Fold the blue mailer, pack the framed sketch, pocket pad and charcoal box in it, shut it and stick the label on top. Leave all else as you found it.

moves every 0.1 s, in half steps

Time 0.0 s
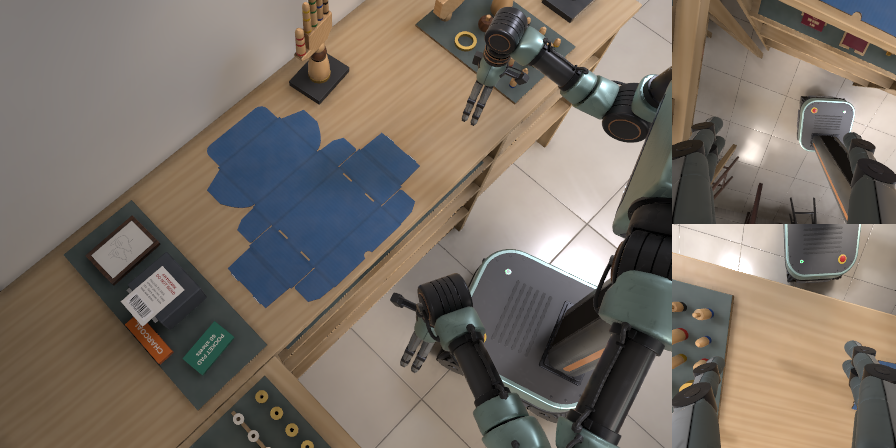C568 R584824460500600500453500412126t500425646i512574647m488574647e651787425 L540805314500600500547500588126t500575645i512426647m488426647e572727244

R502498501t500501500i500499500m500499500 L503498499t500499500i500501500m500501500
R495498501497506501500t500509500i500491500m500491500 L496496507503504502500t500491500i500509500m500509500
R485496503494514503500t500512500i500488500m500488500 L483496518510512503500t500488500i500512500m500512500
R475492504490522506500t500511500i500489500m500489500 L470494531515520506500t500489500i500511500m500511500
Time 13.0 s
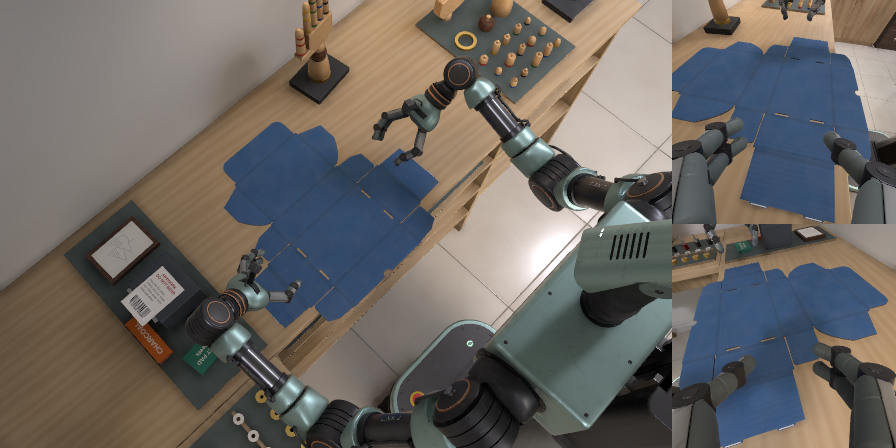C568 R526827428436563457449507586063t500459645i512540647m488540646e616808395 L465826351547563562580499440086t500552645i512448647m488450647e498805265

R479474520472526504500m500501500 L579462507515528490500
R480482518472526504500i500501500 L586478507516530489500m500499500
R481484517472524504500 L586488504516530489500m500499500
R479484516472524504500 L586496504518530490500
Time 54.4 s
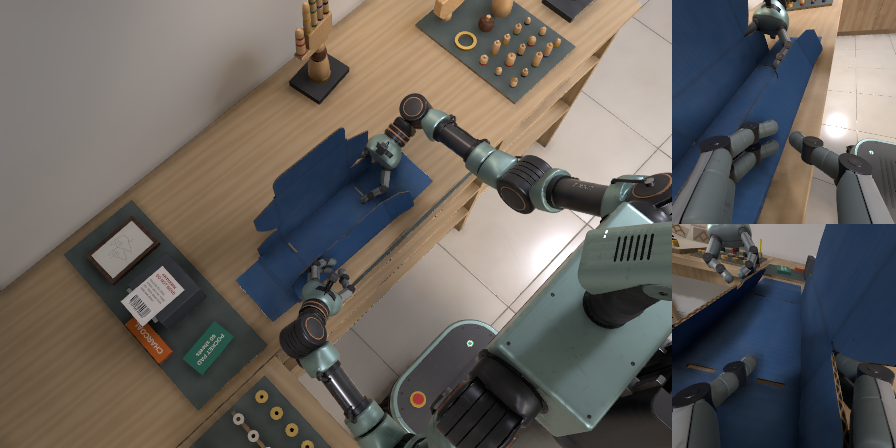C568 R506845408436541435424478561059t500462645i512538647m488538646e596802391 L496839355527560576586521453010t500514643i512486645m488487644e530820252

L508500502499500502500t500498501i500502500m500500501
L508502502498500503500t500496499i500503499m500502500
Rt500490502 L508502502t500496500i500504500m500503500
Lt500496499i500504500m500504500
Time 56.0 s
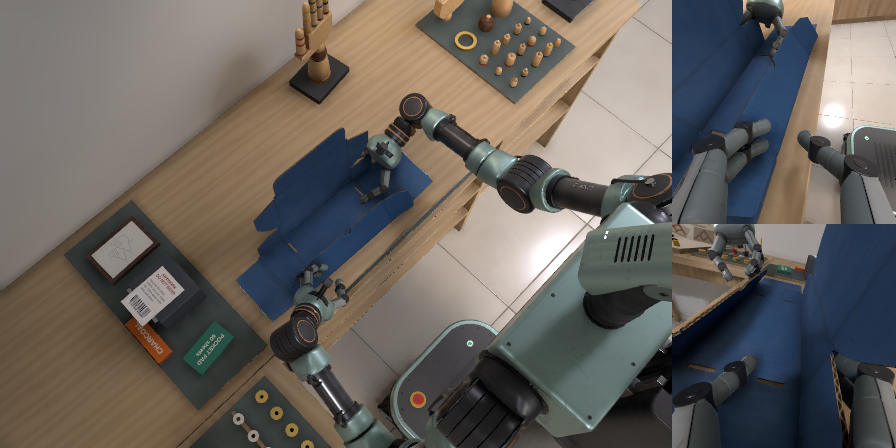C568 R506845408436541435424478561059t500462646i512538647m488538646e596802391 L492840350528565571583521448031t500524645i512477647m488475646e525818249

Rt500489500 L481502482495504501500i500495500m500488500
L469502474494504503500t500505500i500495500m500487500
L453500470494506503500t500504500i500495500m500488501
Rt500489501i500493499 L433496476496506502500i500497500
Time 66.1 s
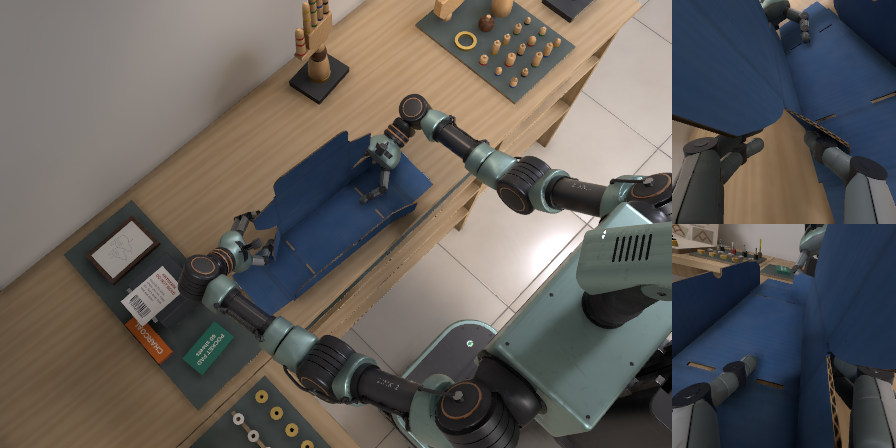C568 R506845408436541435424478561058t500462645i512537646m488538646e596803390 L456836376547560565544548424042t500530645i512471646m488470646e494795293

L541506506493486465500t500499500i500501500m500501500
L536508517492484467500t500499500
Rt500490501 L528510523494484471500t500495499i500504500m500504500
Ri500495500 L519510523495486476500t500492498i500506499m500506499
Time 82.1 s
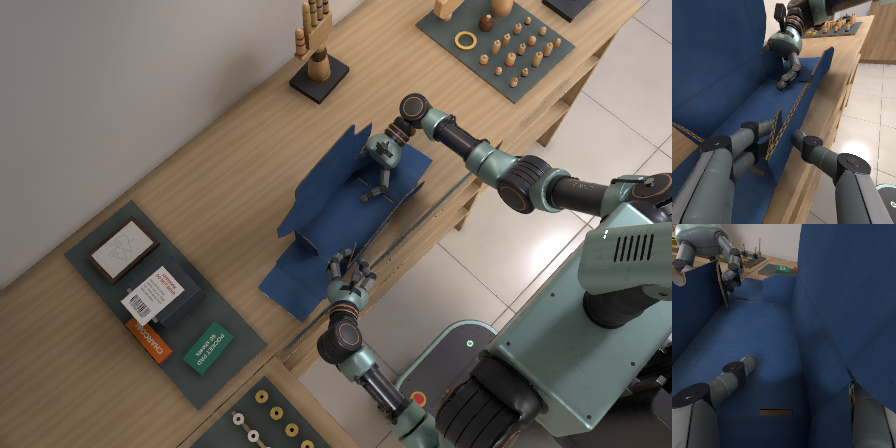C568 R506845409435541436424477561059t500462645i512538646m488538647e596802391 L506840362514544589594522475014t500515645i512484646m488485645e551822252

Rm500500499 L499500502t500496499i500503499m500502500
Lt500495499m500502500
Li500503499m500503500
Li500503499
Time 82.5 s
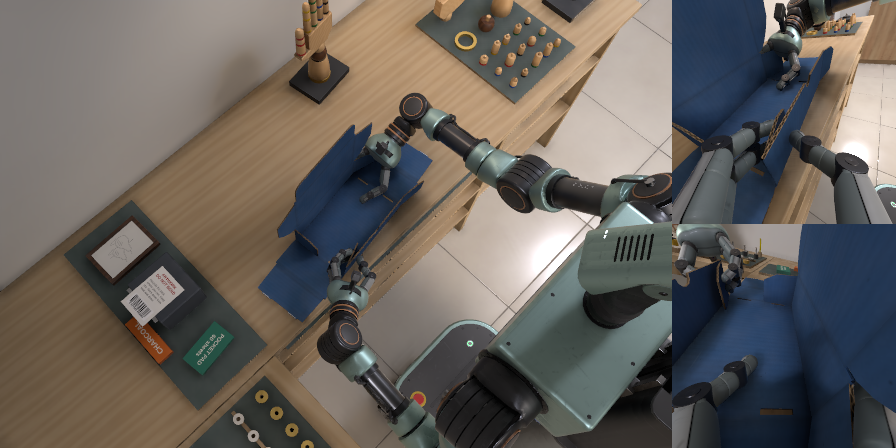C568 R506845409436541435424477561059t500462645i512538646m488538646e596802391 L506840362514544589594522475010t500514644i512486646m488487646e552822253

Rt500489501 Lt500495498i500504499m500503499
Ri500492500 Lt500495498
Lt500494498i500504499m500503499
Lt500494498
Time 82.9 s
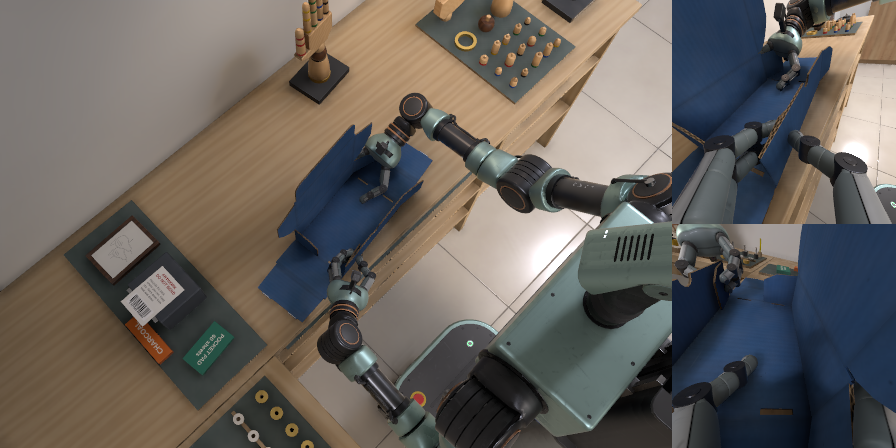C568 R506845409436541435424477561059t500462645i512538647m488538646e596802391 L506840362514544589594522475007t500512644i512488646m488488645e552822253

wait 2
Li500502500
Lt500496499
Li500501500
Ri500491499 L497500498t500498499m500501500
Rm500500501 L491500495t500499500
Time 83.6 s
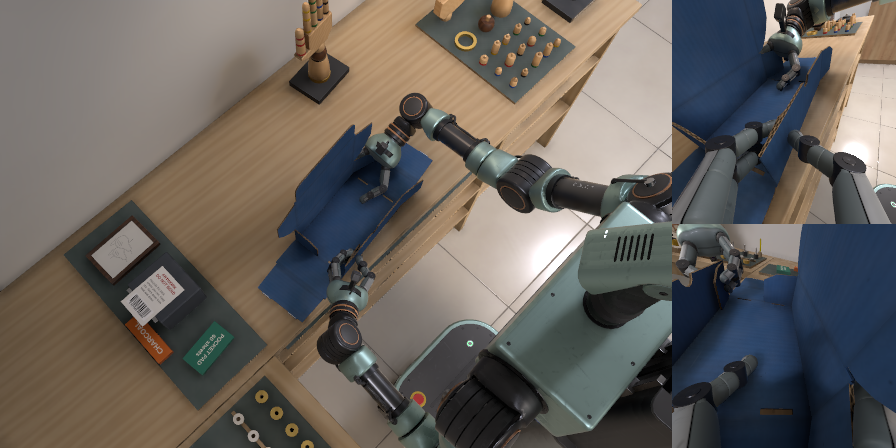C568 R506845409436541435424477561059t500462645i512538647m488538646e596802391 L506840362514544589594522475007t500512645i512488646m488488645e551822252

L488502493t500501500i500499500m500499500
L486502492t500499500i500500499m500501500
L486502492t500500499i500499500m500499500
L489502491t500498499
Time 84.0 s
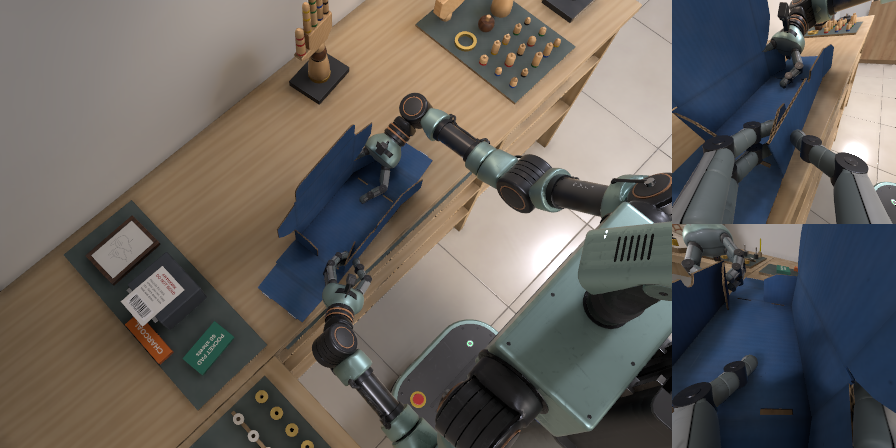C568 R506845409436541435424477561059t500462645i512538647m488538647e596802391 L503840360514544589594522475011t500516645i512486646m488488645e548821250

L488502488t500507499i500491500m500490501
L488502486i500493500m500493501
Rt500488500m500500499 L488502486t500510499i500490499m500491500
L487500483t500505500m500496500
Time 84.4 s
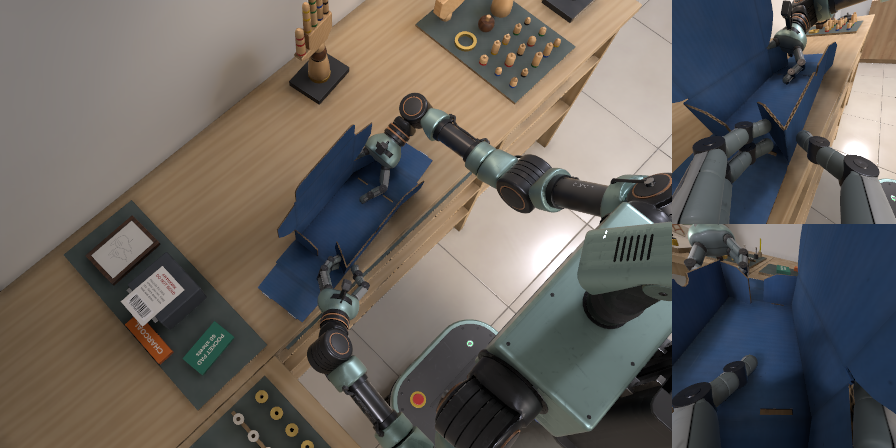C568 R506845409436541435424477561059t500462645i512538647m488538647e596802391 L501841357514544589594522475025t500522645i512478646m488481646e545820246

L486500480t500507501i500492500m500492501
L485500477500502500500t500502501i500498501m500495501
Rt500489501 L480494479502504501500t500507501i500495501m500491501
Ri500492499 L472484481502504504500t500502500i500500501m500498500
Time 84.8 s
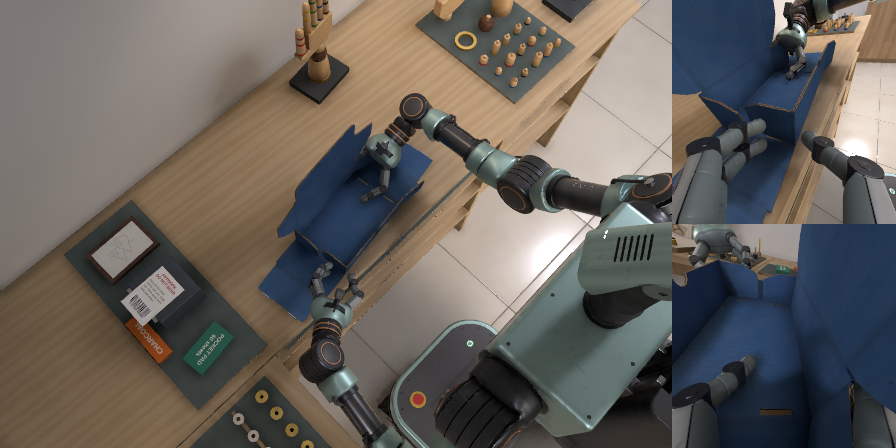C568 R506845409435541436424477561059t500462645i512538647m488538646e596802391 L497840352515544589594522473040t500529646i512472647m488472647e539818239

L460468488506508510500t500507500i500494500m500493500
L451452497510512515500t500501500i500499500m500499500
L447440503510516518500t500505500i500495500m500494500
L447434508511516521500t500501500i500499500m500499500
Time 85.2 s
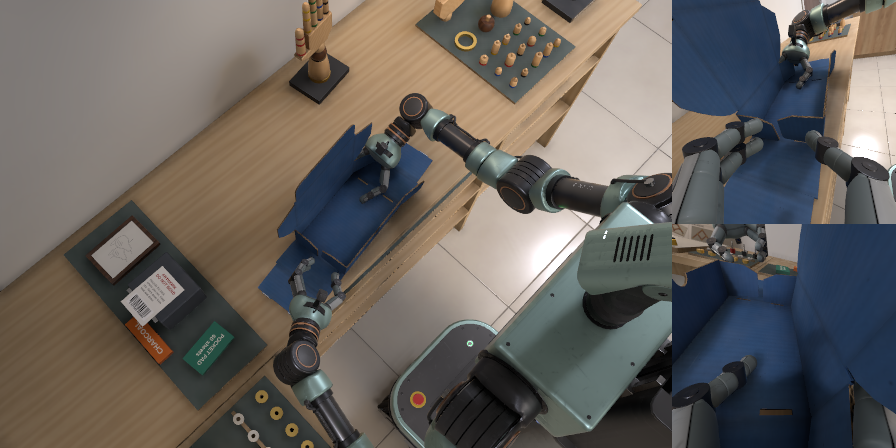C568 R506845409435541436424477561059t500462645i512538647m488538646e596802391 L487829351519540590587535466048t500533646i512468647m488468647e525813236

L449434512513516522500t500504500i500496500m500495500
L450432514514516520500t500501500i500499500m500499500
Rm500500501 L451432515514516520500t500503500i500497500m500497500
Rt500490502 L452432518513514522500m500498500
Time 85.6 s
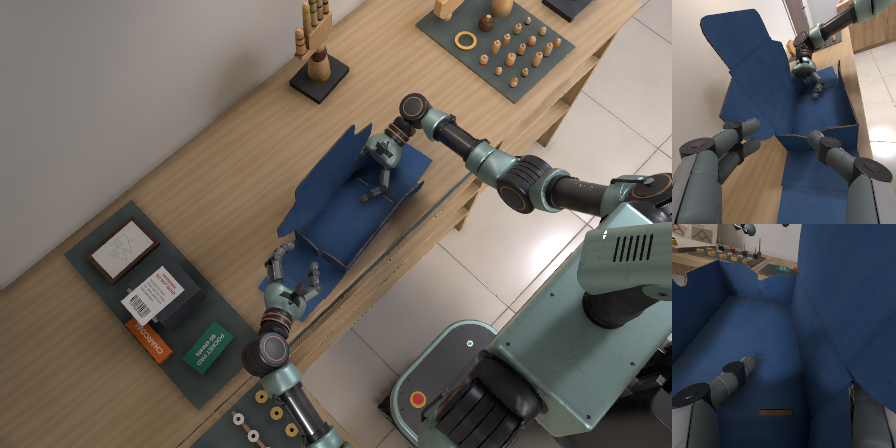C568 R506845409435541436424477561059t500462645i512538647m488538647e596802391 L476814354524534591576551460052t500535645i512466647m488466647e511808239

L454432519513514522500
L453432521513516522500
L453430521516516521500
L453430521514516520500
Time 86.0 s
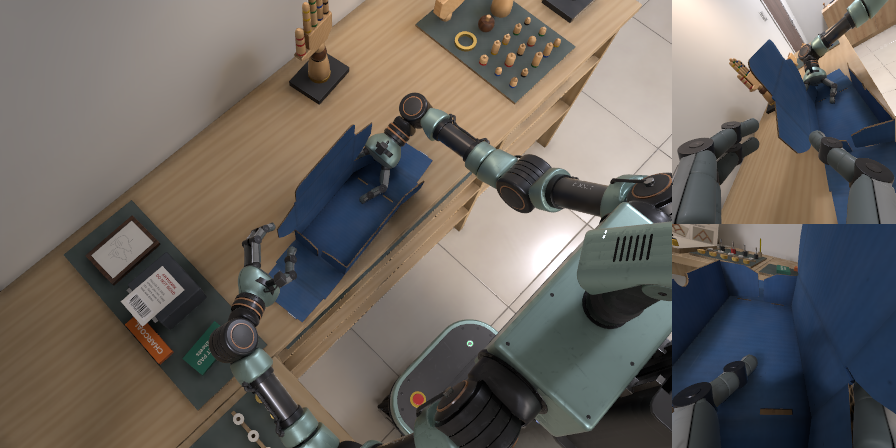C568 R506845409436541435424477561059t500462645i512538646m488538647e596802391 L466799358530529591562566459055t500536645i512465647m488465647e501805248

Rm500500499 L465448516510512515500
L485476510505504508500
hold
hold
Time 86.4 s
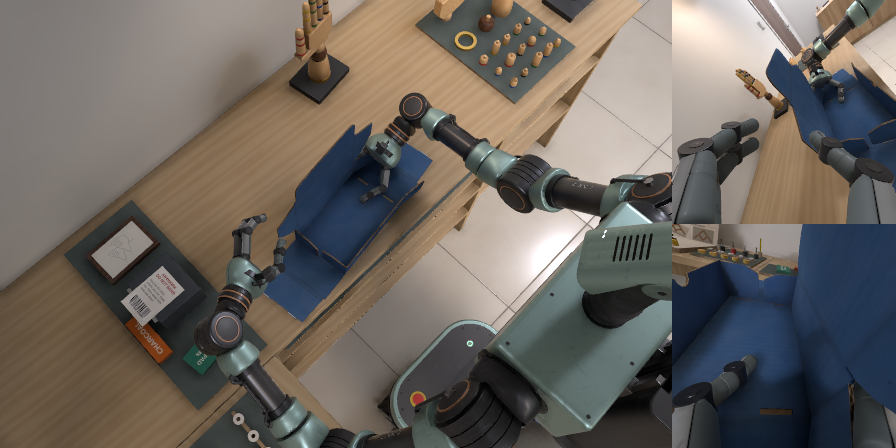C568 R506845409436541435424477561059t500462646i512538646m488538646e596802391 L463794360532527591557571459055t500537645i512465647m488465647e497803253

Rt500489501i500492499
L499502506503502499500
L500506519512510500500
L510506538516512500500
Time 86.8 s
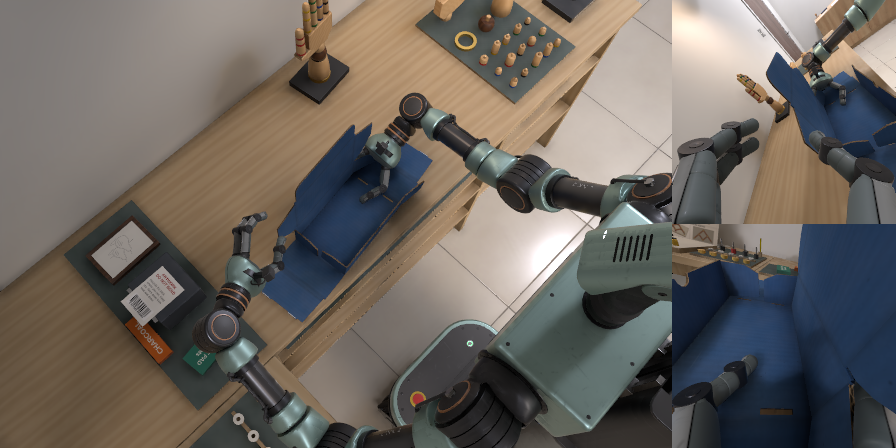C568 R506845409436541435424477561059t500462646i512538646m488538646e596802391 L463794362536522591555573460055t500537645i512465647m488465647e497804256

L529506561512508503500
Rt500489500 L542504574508502507500
L549502578507500509500
L536504577507500511500
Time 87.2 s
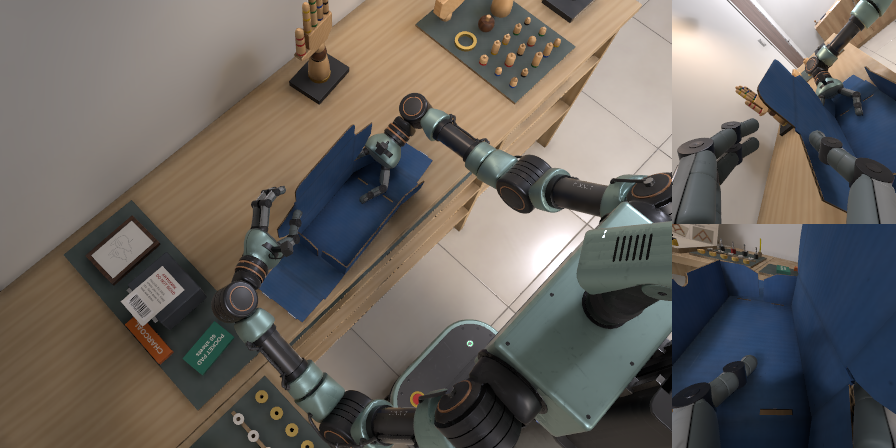C568 R506845409436541435424477561059t500462645i512538646m488538646e596802391 L471795376537518591552578464055t500537645i512465647m488465647e504809271

Rm500501501 L497510568511500516500
L464520560515500518500
L449526551513500517500
L458526536510498518500
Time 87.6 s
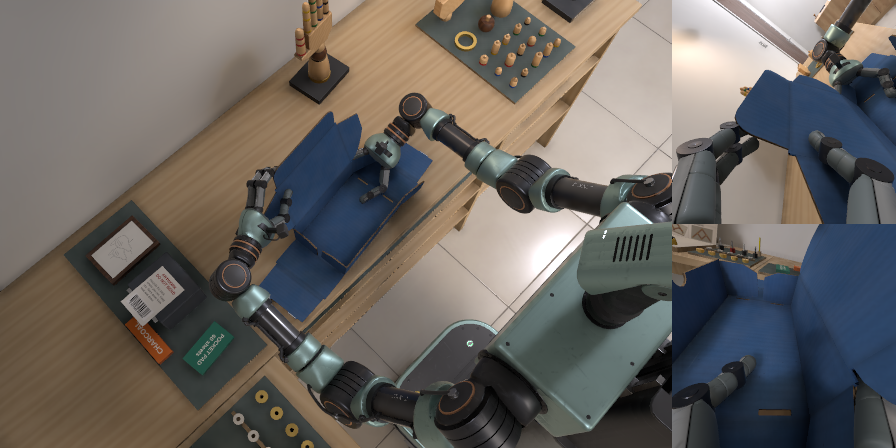C568 R505845409436542436424477561061t500461645i512539646m488539647e596802391 L465799390536513593541587472054t500536645i512463647m488465647e504807284

Rt500491501 L481522517516498524500
Rt500498501i500495500m500498499 L501518498521498531500t500503501
Rt500504500m500496499 L512520491524498535500t500504501i500501499
Rt500506500m500495499 L518528485525498533500t500506501
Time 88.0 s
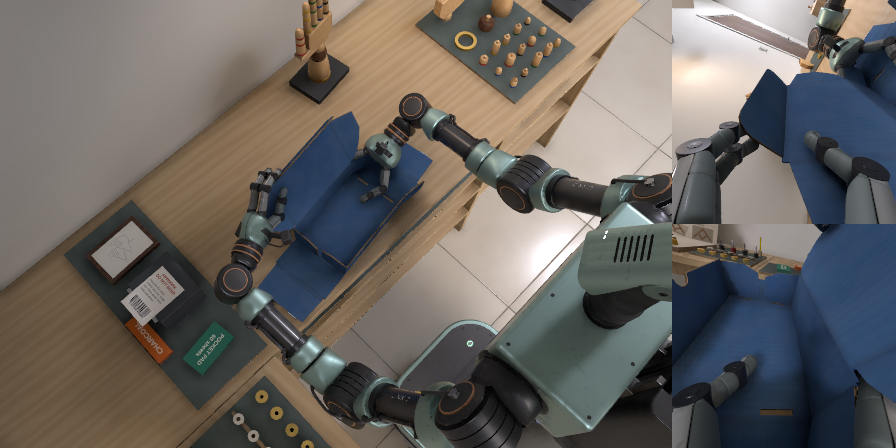C568 R506845409436542435424478561058t500463645i512540646m488537646e596802391 L466801389533506594523596486049t500530644i512462647m488465647e505808284

R507530492t500503500i500495500m500498500 L526542480524500530500t500509501i500502499
Rt500500501i500495500m500499500 L528544477518500525500t500515502i500502499m500497500
Rt500498501i500496500 L520520477506500513500t500517502
Rm500499500 L508490479497502501500t500520502i500504500m500496500
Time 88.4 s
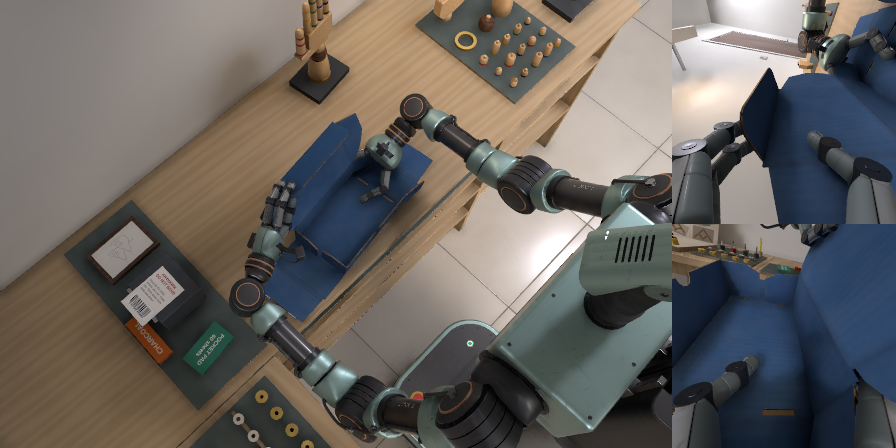C568 R506845408436541435424477561058t500464645i512541646m488537647e596802390 L472805385533501594511599495060t500537646i512458646m488463647e511813278

Ri500497500m500501500 L491464476492502493500t500518500
Rt500497500 L475460464490500489500i500505500
L456472444492500490500t500500499i500502500m500502500
L447488429495500492500t500486499i500505499m500506499
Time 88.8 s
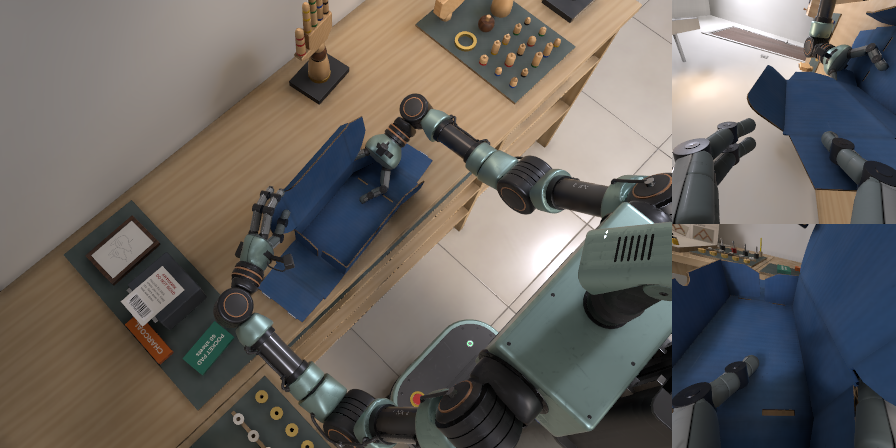C568 R506845408436541435424477561058t500464644i512541646m488538647e596803390 L465798375534505594517598489070t500549645i512461647m488462647e505810271

Rt500497501 L444496425499500495500t500477498i500509499m500512498
L450504427497502498500t500483498i500507499m500509498
L460518425492506505500t500502501i500496501m500494501
L476534430488508512500t500508501i500494501m500492501
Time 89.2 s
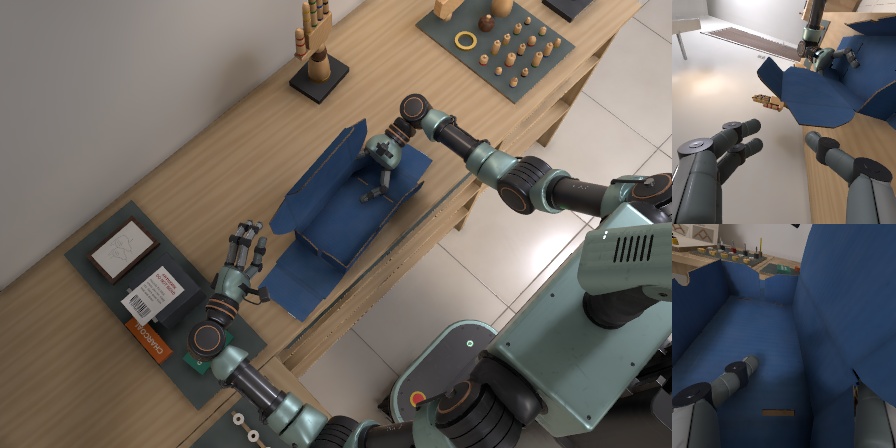C568 R506845408436541435424477561058t500464644i512541646m488538647e597803390 L456800359536509593516597484052t500535645i512465646m488467646e498805259

Rt500496501 L492550435483512518500
L504562442478516522500t500502500i500499500m500498500
L511568451477518523500
L515568455478518526500t500498500i500501500m500501500
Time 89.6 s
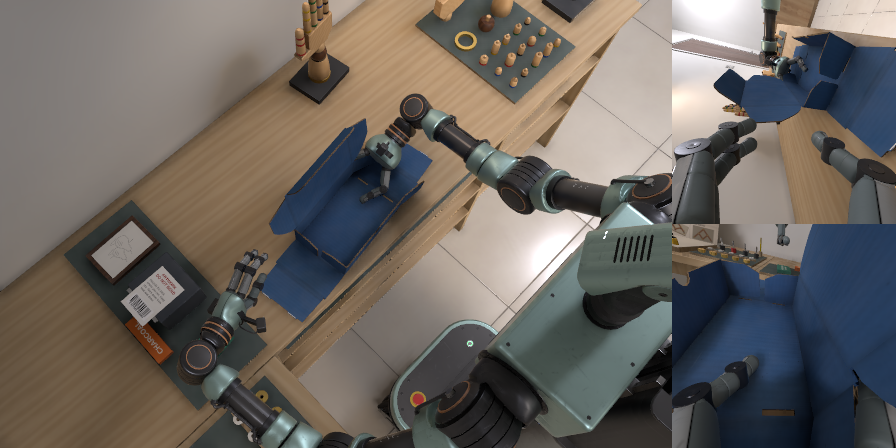C568 R506845408436541435424477561058t500464644i512541646m488538647e597803390 L457814346543529585497595469059t500539645i512462647m488463646e496802251

L518570457478518526500t500495500i500504500m500504500
L520572458478518526500t500499500i500501500m500501500
L522570462478518526500i500501500
L520558470481514524500t500501500
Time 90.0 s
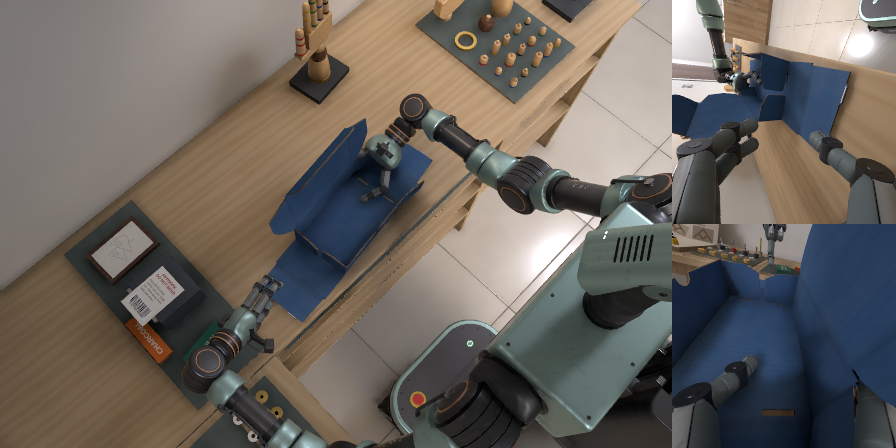C568 R506845408436541435424477561058t500464644i512541646m488538647e597803390 L461828338546549574477587457056t500537645i512464647m488464646e498802248

L511530486490508513500
L502510497
hold
hold
hold
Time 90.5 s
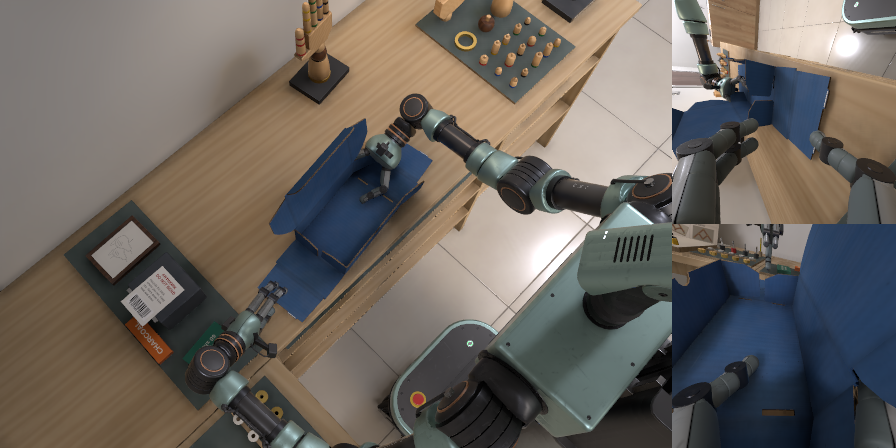C568 R506845408436541435424477561058t500464644i512541646m488538647e597803390 L462832336545554571470584455056t500537645i512464647m488464646e499803247

hold
L500500504
hold
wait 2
L524496510500496500500
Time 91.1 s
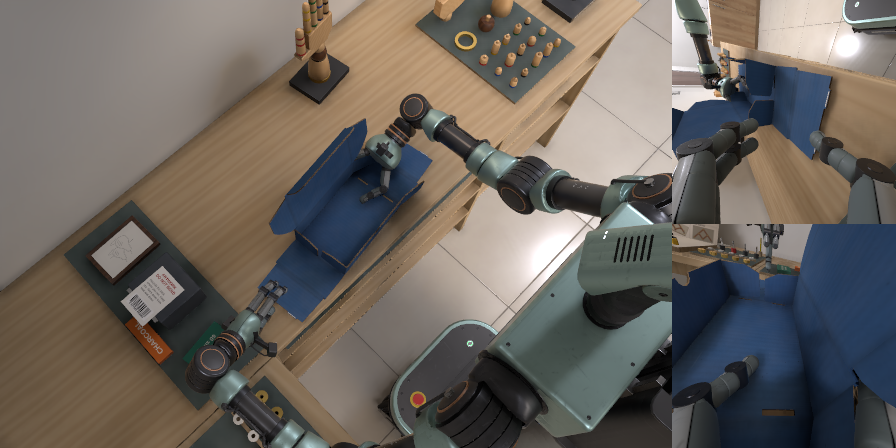C568 R506845408436541435424477561058t500464644i512541646m488538647e597803390 L462832336545554571470584455056t500537645i512464647m488464646e499803247

L552494519500492500500
L575494526500490500500
L589492530500488500500
L595490533500486500500
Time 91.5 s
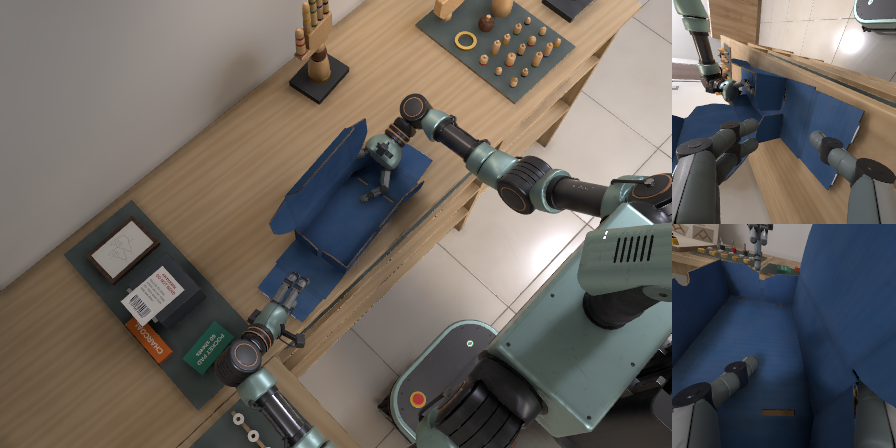C568 R506845408436541435424477561058t500464644i512541646m488538647e597803390 L477831341540555574473584452056t500537645i512464647m488464646e507806240

L598490535500486500500
L596492534501486498500
L594492537501488498500
L580494545500492500500
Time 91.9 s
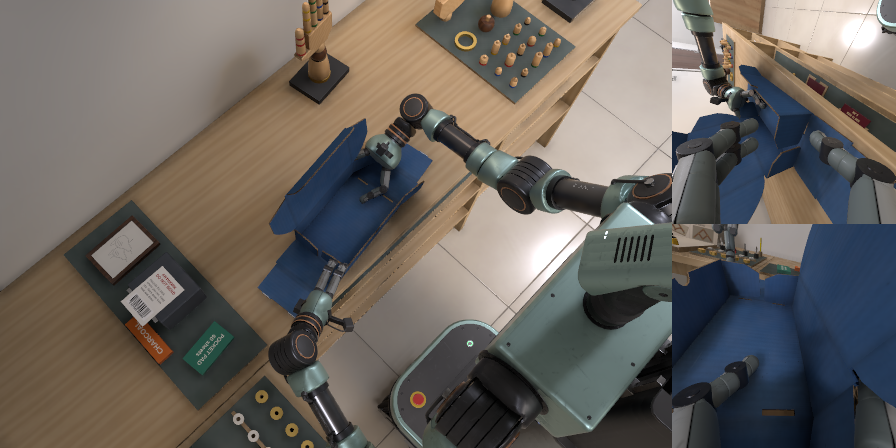C568 R506845408436541435424477561058t500464644i512541646m488538647e596803390 L495829347533554577478584450056t500537645i512464647m488464646e523814239

L567498556498494499500
L547502562
L528504558
L507504539
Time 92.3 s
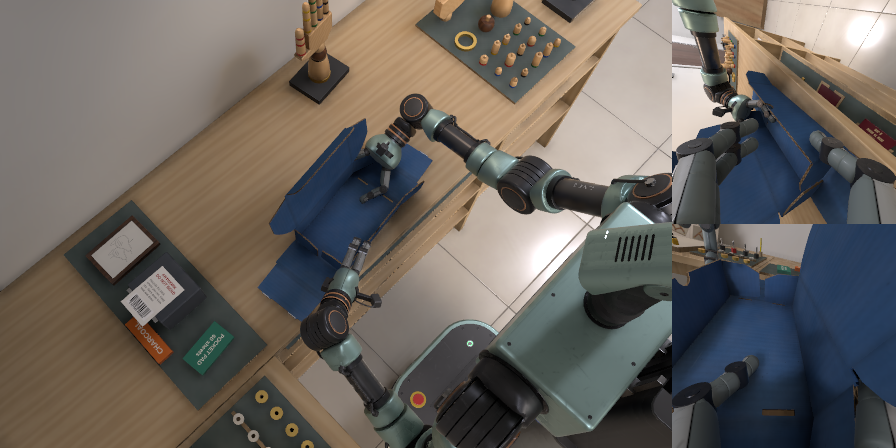C568 R506845408436541435424477561058t500464645i512541646m488538647e596803390 L509829360530555578480584449056t500537645i512464647m488464646e540822258

L494502522
L490502508500500500500
L495500501
L499500486
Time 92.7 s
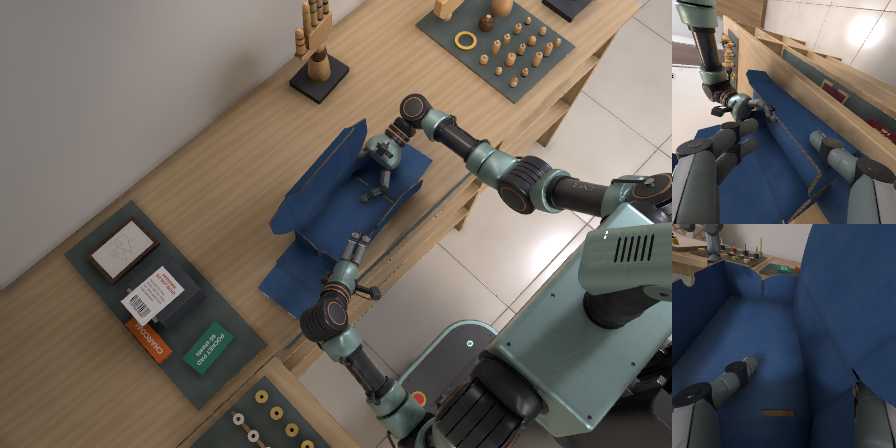C568 R506845408436541435424477561058t500464644i512541646m488538647e596803390 L508829363530555578480584449056t500537645i512464647m488464646e541822262

L497500466
L474498445
L446498433
L422500431500504500500
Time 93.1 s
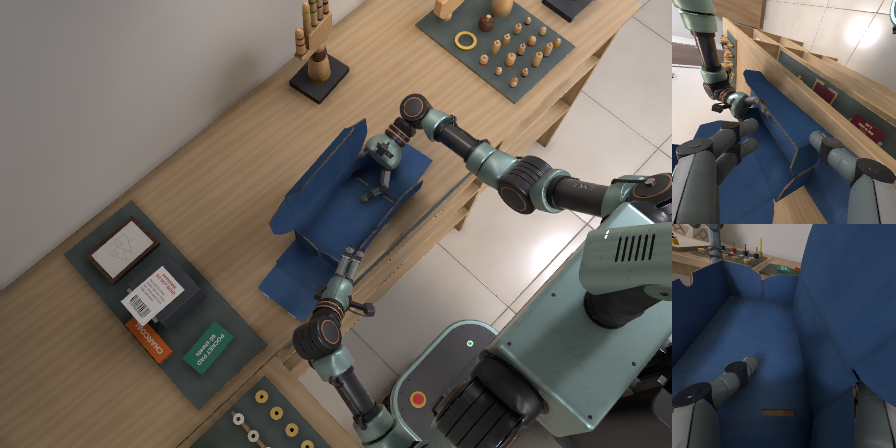C568 R506845408436541435424477561058t500464645i512541646m488538647e596803390 L503828352530555578480584449056t500537645i512464647m488464646e530818245

L410504440501508498500
L400508457500514500500
L395512470500518500500
L394512475500520500500
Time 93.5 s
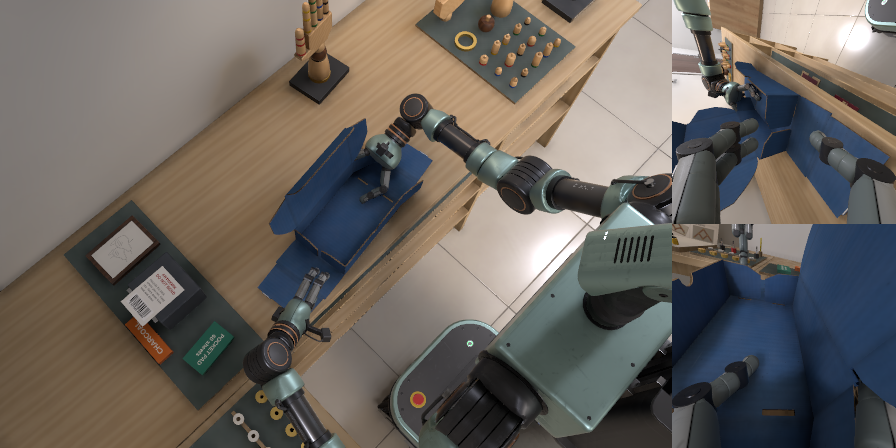C568 R506845408436541435424477561058t500464645i512541646m488538647e596803390 L482830341537554575476584451056t500537645i512464647m488464646e510807237

L398512477498518499500
L416510481498516499500
L434512486500512500500
L465526496499506502500
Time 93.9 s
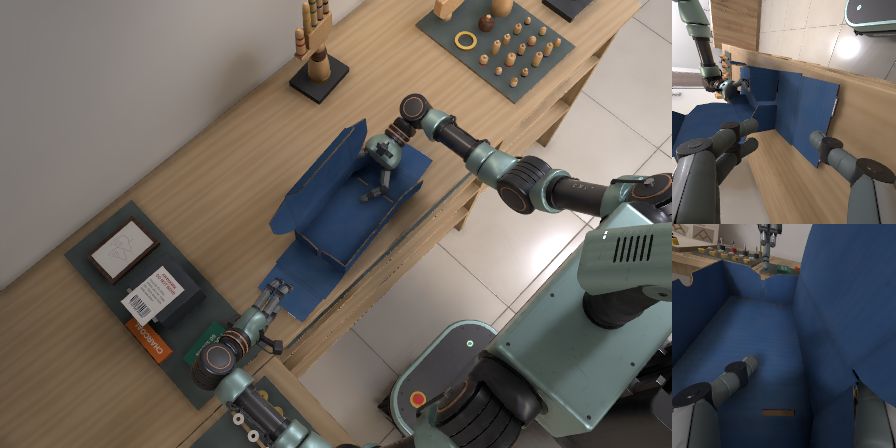C568 R506845408436541435424477561059t500464645i512541646m488538647e597803390 L464832337547554570471584455056t500537645i512464647m488464646e499804248

L494542503
L509542512
L514530520
L516516524
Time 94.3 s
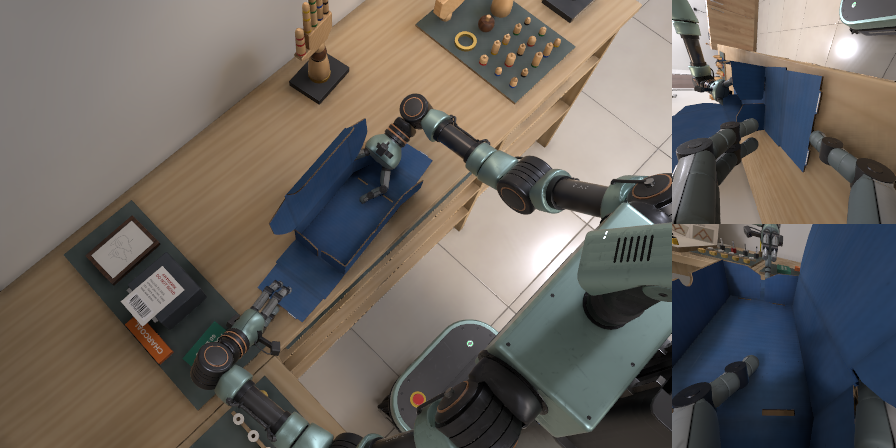C568 R506845408436541435424477561059t500464644i512541646m488538647e597803390 L464840339547554570470584455056t500537645i512464647m488464646e501806252

L515502523498502499500
L513486517t500502501
L511472516
L513464517
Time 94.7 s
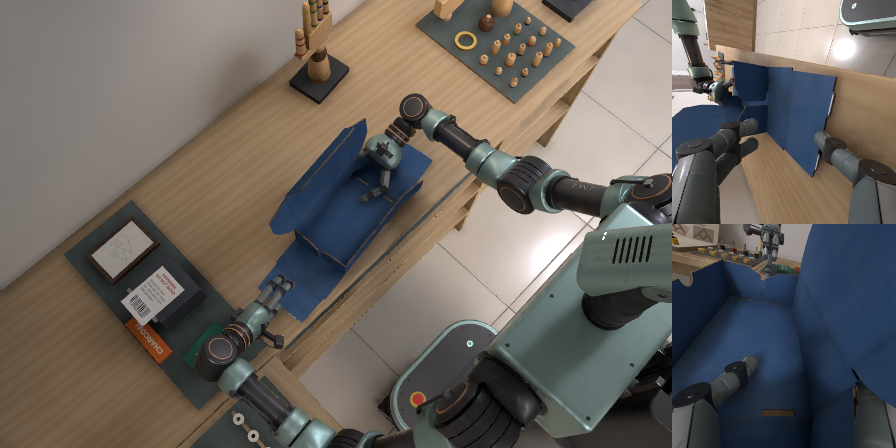C568 R506845408436541435424477561059t500464644i512541646m488538647e597803391 L466838341547556568469583454061t500542645i512464647m488464646e501807253

L517458522t500494500
L526456531t500491500
L533456543t500489500
L543460553505500496500t500487500
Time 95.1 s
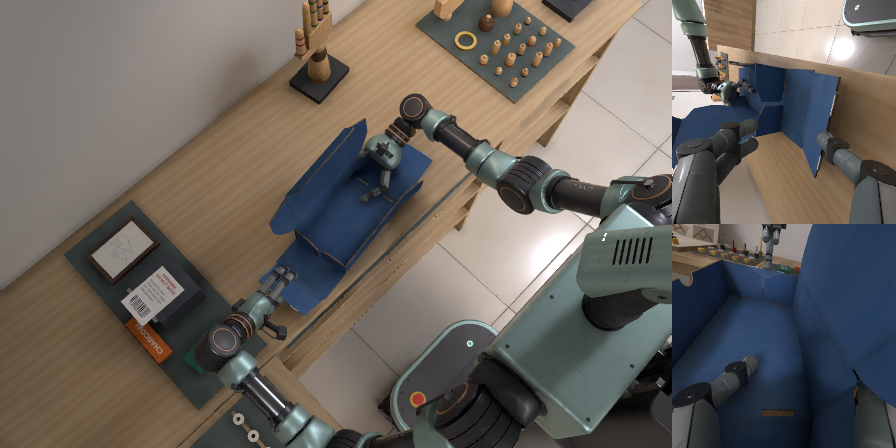C568 R506845408436542435424477561058t500464644i512541646m488538647e597802391 L468828344546557568468582453062t500543645i512464647m488464646e501806254

L541472552t500488500
L505488508t500495501
L466496459t500499501
L452520439504498498500t500501500
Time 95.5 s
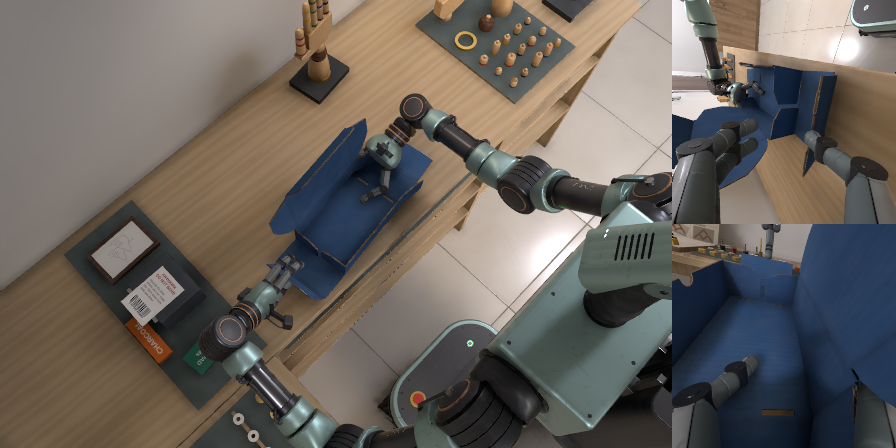C568 R506845408436541435424477561059t500464645i512541646m488538647e596803390 L470824346547555569469583454050t500531646i512464647m488464646e500806254

L459546448t500502500
L477568472t500505500
L493576496t500505500
L503552506
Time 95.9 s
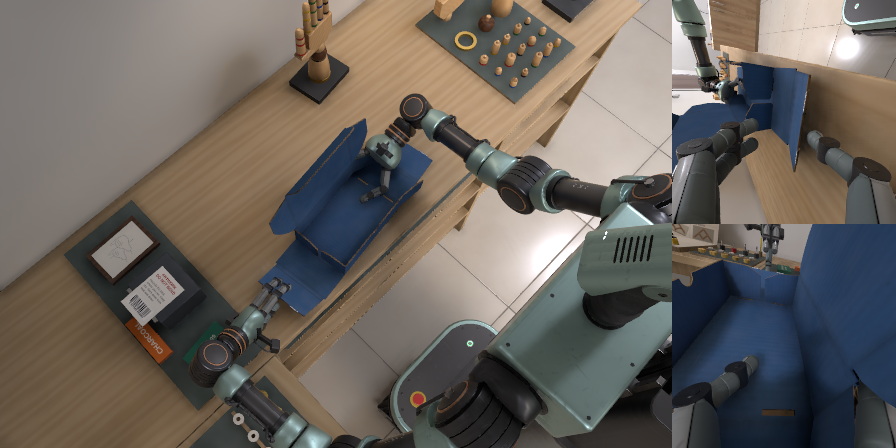C568 R506845408436541435424477561059t500464645i512541646m488538647e597803390 L464837338547554570470584455054t500535646i512464647m488464646e501805251

hold
hold
hold
hold
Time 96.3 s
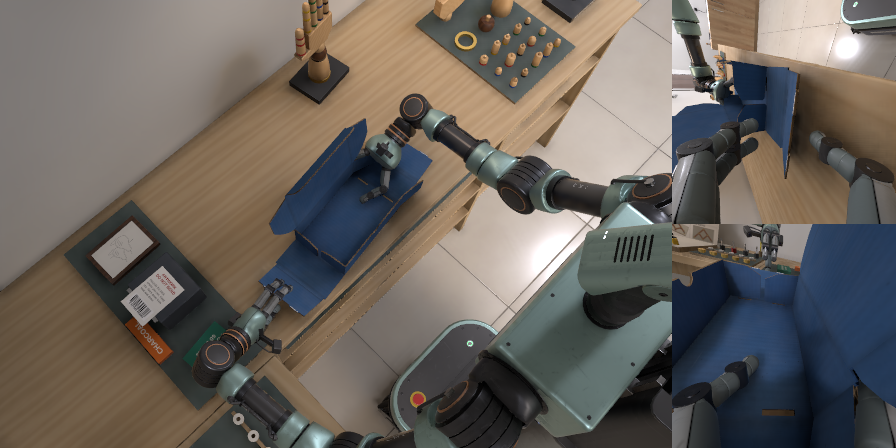C568 R506845408436541435424477561059t500464644i512541646m488538647e596803390 L465839339547554570470584455056t500537645i512464647m488464646e501806252

R505530496503500499500 L514502520497496498500
R505532496500500496500 L529498541498492496500
R505532496500500496500 L534474548500494496500
R503532495499500495500 L530448543
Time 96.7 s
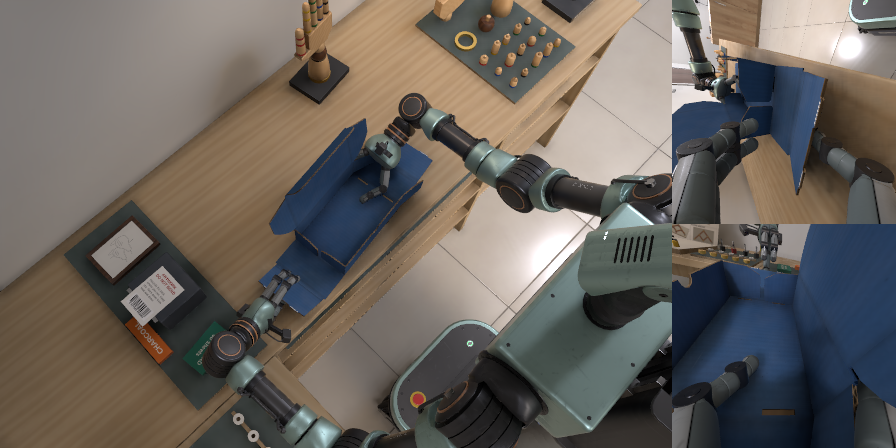C568 R506845409437542435424479561058t500464645i512541646m488538647e596802391 L469837345546554571473584453056t500537645i512464647m488464646e504809254

L528434540502498497500
R505532496501500498500 L528430540
L530434543502500497500
L536438549502500497500
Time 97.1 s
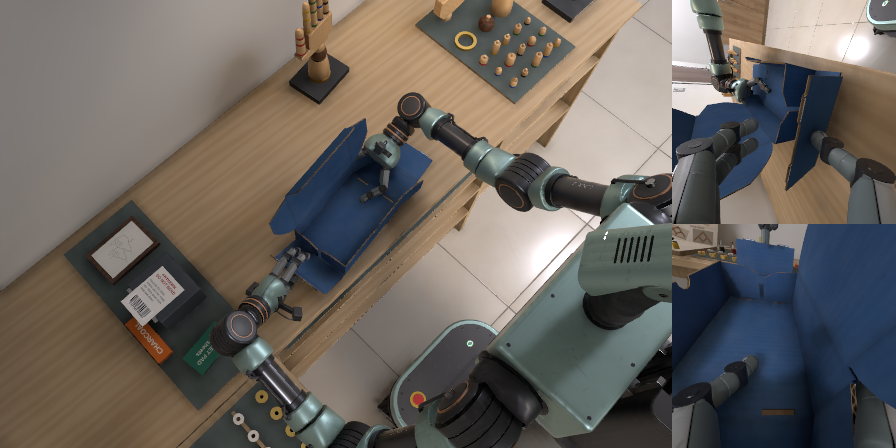C568 R506845409437543435423482561058t500464645i512540646m488538647e595801391 L476822353546552572475585454057t500539646i512464647m488464646e504809258

L540450554502500497500t500498500
L545462561505500496500
L546478567505500496500
L546490564503500495500t500499500
